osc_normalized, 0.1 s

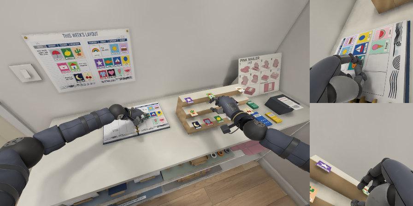R 542 -379 172, 71 8 -70, 70 5 71, 10, tips 15 29 125, 15 64 126, 6 44 74, -10 41 66, -22 39 59. L 610 10 14, 4 -4 -100, -71 70 -6, 0, tips 33 -78 94, 30 -113 120, 6 -41 64, -10 -37 59, -22 -38 54. Base. Head -9 42. Camera 131 -13 605, 73 -11 -67, -15 -99 0

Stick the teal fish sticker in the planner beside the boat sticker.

[-0.002, -0.142, 0.002, -0.004, 0.006, 0.010, 0.79, 0.000, 0.000, 0.000, 0.000, 0.000, 0.000, 0.000, 0.000, 0.000, 0.000, 0.000, 0.000, 0.000, 0.000, 0.000, 0.007, -0.020, 0.044, 0.000, 0.000, 0.000, 1.00, 0.000, 0.000, 0.000, 0.000, 0.000, 0.000, 0.000, 0.000, 0.000, 0.000, 0.000, 0.000, 0.000, 0.000, 0.000, 0.000, 0.000, 0.000, 0.000, 0.000]
